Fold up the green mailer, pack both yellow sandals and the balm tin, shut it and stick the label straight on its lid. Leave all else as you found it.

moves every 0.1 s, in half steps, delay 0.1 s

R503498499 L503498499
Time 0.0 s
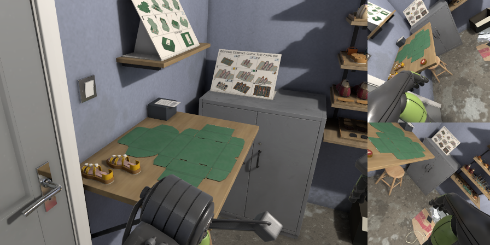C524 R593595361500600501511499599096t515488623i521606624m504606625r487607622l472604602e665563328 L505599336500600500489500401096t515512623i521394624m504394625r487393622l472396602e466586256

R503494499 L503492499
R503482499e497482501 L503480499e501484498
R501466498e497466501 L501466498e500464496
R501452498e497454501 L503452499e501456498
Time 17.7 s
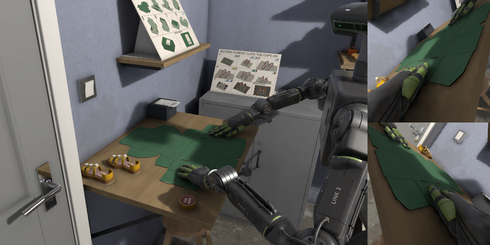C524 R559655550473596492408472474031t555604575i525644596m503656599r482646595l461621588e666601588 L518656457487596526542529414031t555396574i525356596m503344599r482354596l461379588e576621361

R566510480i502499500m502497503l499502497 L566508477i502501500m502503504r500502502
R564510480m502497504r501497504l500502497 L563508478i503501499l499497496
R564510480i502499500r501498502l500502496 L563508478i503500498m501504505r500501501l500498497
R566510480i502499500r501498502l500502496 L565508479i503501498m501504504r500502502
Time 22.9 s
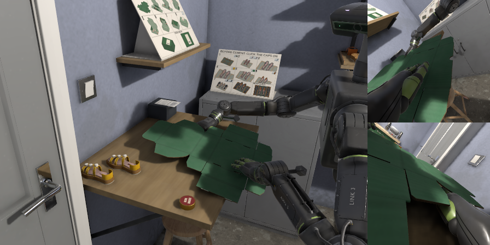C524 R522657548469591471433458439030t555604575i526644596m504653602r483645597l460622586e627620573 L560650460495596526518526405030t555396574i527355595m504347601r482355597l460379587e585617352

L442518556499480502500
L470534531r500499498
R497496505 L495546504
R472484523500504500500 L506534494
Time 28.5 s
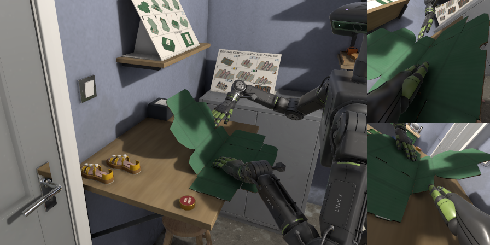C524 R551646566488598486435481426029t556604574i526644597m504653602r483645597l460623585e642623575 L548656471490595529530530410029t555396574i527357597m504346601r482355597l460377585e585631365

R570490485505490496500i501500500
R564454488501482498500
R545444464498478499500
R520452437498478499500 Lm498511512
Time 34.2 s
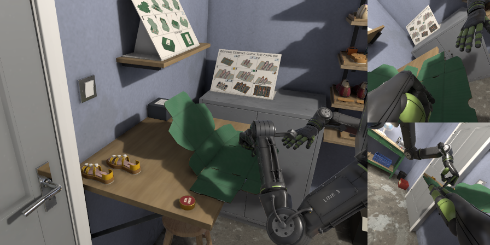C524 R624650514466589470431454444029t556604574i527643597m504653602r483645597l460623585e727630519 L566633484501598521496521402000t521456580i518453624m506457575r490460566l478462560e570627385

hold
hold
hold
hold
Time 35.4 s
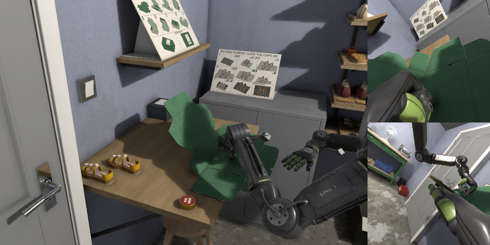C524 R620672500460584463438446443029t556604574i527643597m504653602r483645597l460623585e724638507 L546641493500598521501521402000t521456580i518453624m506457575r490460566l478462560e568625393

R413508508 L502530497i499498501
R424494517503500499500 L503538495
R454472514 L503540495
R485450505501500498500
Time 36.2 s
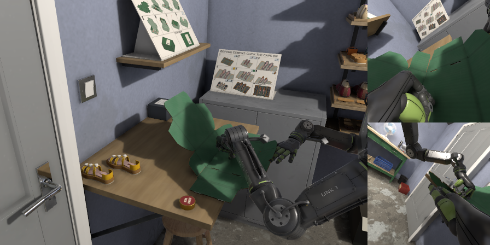C524 R603658502465588466436452441029t556604574i527643597m504653602r483644598l460619589e706643518 L546641494500597524501524403000t521456580i518455623m506457575r490460566l478462560e568626393

R480420525523500479500l499505494e418478584 Li499495502
R472430530523500479500l497507492e399476581 Li499495502
R466442533524500477500l497505495
R461456533525500475500l496505494 Li499495502
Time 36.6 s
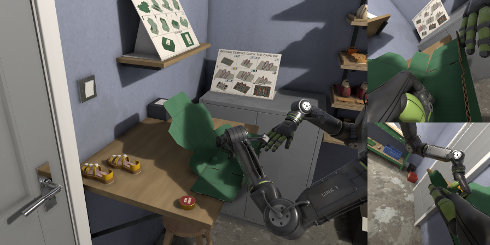C524 R599642507481596481430473434029t556604574i527643597m504653602r482645597l463621588e694638533 L546641494499597524501524403000t521456580i517453624m506457575r490460566l478462560e568626393

R460468531525500475500l495504494
R461476530523502474500l495504494
R460484527524502472500l497501499 Li499495502
R462490524523500474500l501498503 Li499494502
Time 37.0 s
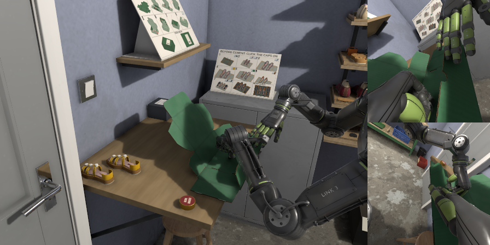C524 R591635513499600499427499432029t556604574i527643597m504653602r486645598l458625581e672630545 L546641494499597524501524403000t521456580i517453624m506457575r490460566l478462560e568626393

R476496516515500483500
R495500509505502496500r495500499
R517508503489500510500
R532512501481498519500r494500500
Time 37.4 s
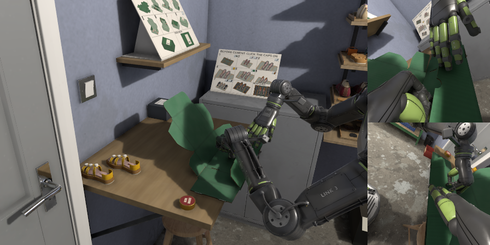C524 R588634515507599507428511432029t556604574i527643597m504653602r485645597l460623585e660625547 L546641494500597524501524403000t521456580i517453624m506457575r490460566l478462560e568626393

R545516504477496521500r495499501
R553518509479492520500 Li498494502
R567524520484488514500r497498502e582516485
R576530533489486510500
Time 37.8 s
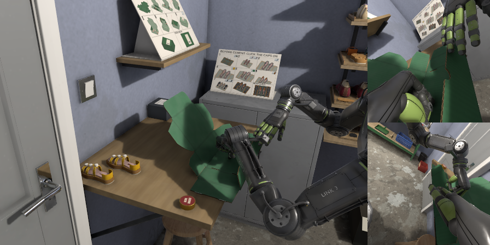C524 R597637516492599492432489428029t556604574i527643597m504653602r481645597l460623585e678630546 L546641494499597524501524403000t521456580i517453624m506457575r490460566l478462560e568626393

R569542545492484505500
R557552556497484501500r499500501
R539548566502482497500r501500500
R525538570506482494500r502500500 Li498493502
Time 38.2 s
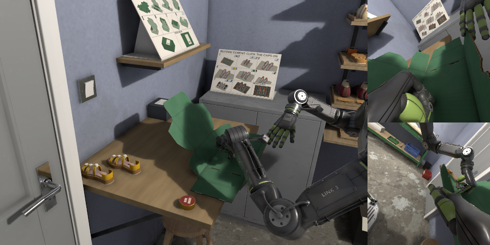C524 R611645525490599488442484420029t556604574i527643597m504653602r479645598l459623584e697629544 L546641494499597524501524403000t521456580i517453624m506457575r490460566l478462560e568626393

R511522547505488496500r502500500l501499501
hold
R502502504
Rr501503496l501499501
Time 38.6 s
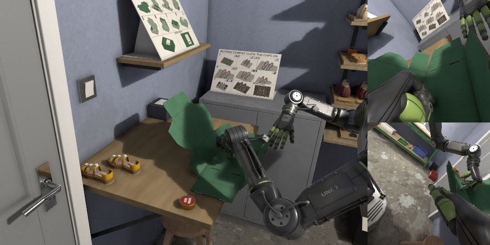C524 R613649533493599490447487416029t556604574i527643597m504653602r482643600l460623585e697626546 L546641494500597524501524403000t521456580i517453624m506457575r490460566l478462560e568626393

R499502506l501499502
R482498529500498500500
R464490551500494500500r500502497l500501500 Li498493502
R448476550
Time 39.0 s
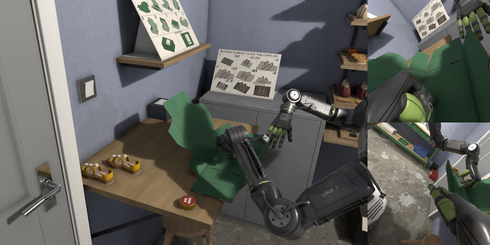C524 R610648537493599490448488415029t556604574i527643597m504653602r483643600l461622586e695626547 L546641493499597524501524403000t521456580i517452625m506457575r490460566l478462560e568626393

R435466533r499502498
R430464507
R430468480r498503496 Li498492502
R438480455r498502497
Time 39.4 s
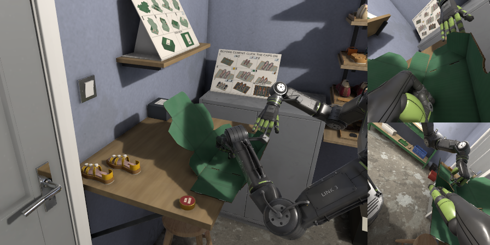C524 R596641542494599490449488415029t556604574i527643597m504653602r483643600l461623585e679623551 L546641494500597524501524403000t521456580i517453624m506457575r490460566l478462560e568626393

R453490443r499503496
R475496461m499502498 Li498491502
R498502492r500504496
R535514526497504501500m500501499 Li498490503
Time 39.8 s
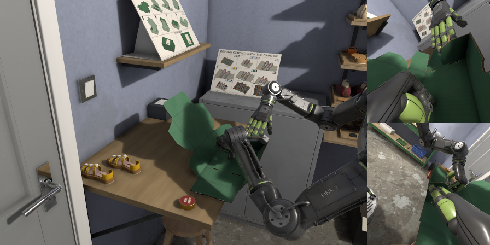C524 R588638533494599490449488415029t556604574i527643597m504653602r482645598l461623585e669624549 L546641493500597524501524403000t521456580i517453624m506457575r490460566l478462560e568626393

R566524550494508501500r500502497e556508501 Li498491502
R575522550493514503500m501500499r500499500
R570514538495520504500m501500500r500499501 Li498490502
R562502522496528502500 Li498489503
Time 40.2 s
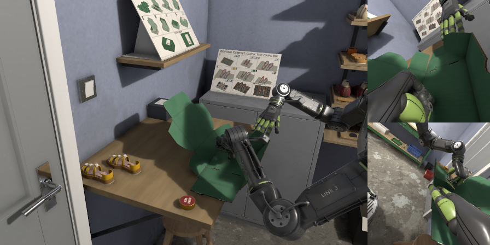C524 R600642541491599487443484419030t556604574i527643597m504654601r482646596l461623585e681625550 L546641494499597524501524403000t521456580i517453624m506457575r490460566l478462560e568626393

R557494507497534501500
R555490503497536501500m500499501
R553490502497536501500 Li498491502
R542496500497534501500 Li498491502
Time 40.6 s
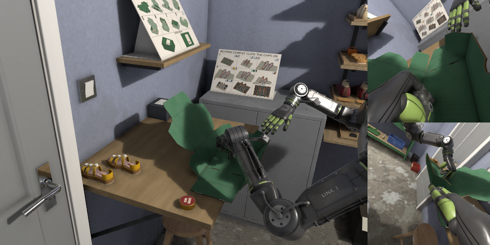C524 R612640543486598488425482437029t556604574i527643597m505653602r482645597l461623585e700625546 L546641493499597524501524403000t521456580i517452625m506457575r490460566l478462560e568626393

R531502500498534503500 Li498492502
R520508503498536503500 Li497487503
R513510501498536503500
R510510499498536503500 Li498492502
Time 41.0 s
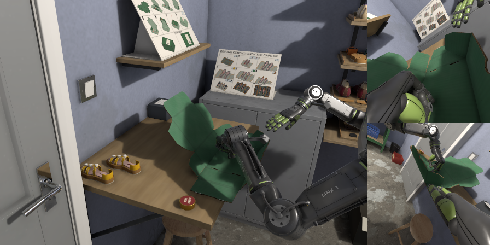C524 R618640542480598491411479459029t556604574i527643597m505653602r482645597l461623585e713627538 L546641494499597524501524403000t521456580i517451624m506457575r490460566l478462560e568626393

R509512501498534503500e513526456 Li497487503
R511512502498534503500 Li498494502
R511510502500532504500
R506508501500520504500
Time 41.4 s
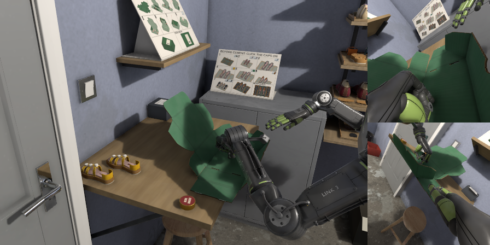C524 R620642542476597496404475484029t556604574i527643597m505653602r482645597l461623585e718632527 L546641494500597524501524403000t521456580i517451624m506457575r490460566l478462560e568626393

R503504502499508502500 Li498489503
Li498490503
Li498491503
Rl499501498
Rt513491504i499498502m500499501 Li498492502
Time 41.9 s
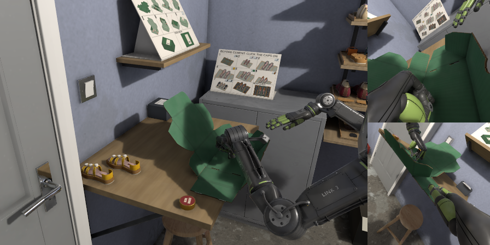C524 R620642542474597498404474490029t556604574i527643597m505653602r482645597l461623585e719634522 L546641493500597524501524403000t521456580i517452625m506457575r490460566l478462560e568626393

Rt529463517i497494505m500495503r501498502l500502498
Rt523429533i495492507m499486506r503494504l503503497 Li499494502
Rt490403538i495489508m499481505r504489506l506502498 Li498491502
Rt444397521m499487501r504489505l508501499
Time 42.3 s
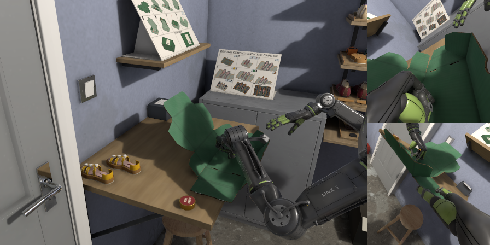C524 R620642542474597497404474490054t581573590i524638602m505647606r483643599l461624584e719634522 L546641494500597524501524403000t521456580i517452624m506457575r490460566l478462560e568626393

Rt439427505m500495499l506500500 Li499494501
Rt456457491m500496499r501496501 Li498492502
Rt480482490i500499500
Rt491492493m500497500l501501499
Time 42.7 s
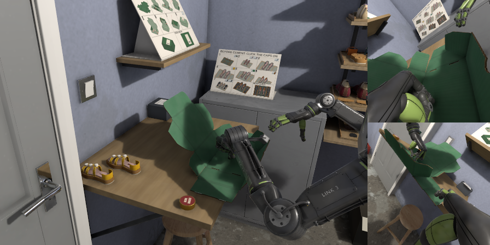C524 R620642542474597497404474490096t524472614i521630607m504633608r487631605l468624584e719634522 L546641494500597524501524403000t521456580i517453624m506457575r490460566l478462560e568626393

Rt496497495
R500506500500502500500t498499498
R499516490501514503500 Li498491502
R498526480500526507500
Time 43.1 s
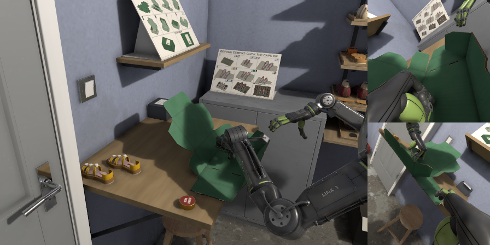C524 R620642542474597498404474490096t516464606i521630607m504630608r487630605l469625583e719634522 L546641494499597524501524403000t521456580i517453624m506457575r490460566l478462560e568626393

R499530476500530507500
R499528476500532507500
R497528475500532507500 Li498491502
R496530476501532510500 Li498490502
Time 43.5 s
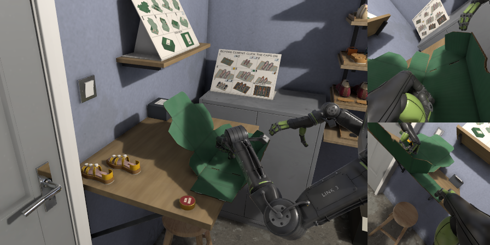C524 R619648537469595504406469511096t515464606i521630607m504630608r487630605l469625583e721639506 L546641493499597524501524403000t521456580i517453624m506457575r490460566l478462560e568626393

R493536481503528514500e489518404
R492542486506522518500e501502418
R489548491507516523500e511492436
R486550496509514527500e510490452 Li498490503
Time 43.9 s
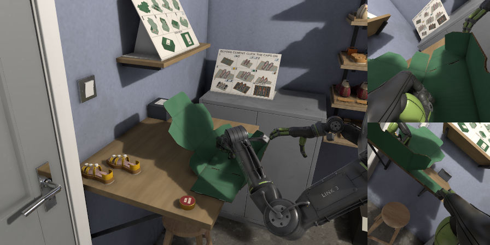C524 R617655533462591513413459529096t515464606i521630607m504630608r487630605l469625583e722641487 L546641493500597524501524403000t521456580i517452624m506457575r490460566l478462560e568626393

R482550498509512527500e502496471
R473544502509508524500e487508490
R451528519505500515500e458528523 Li498491502
R434504535503492507500e437542553
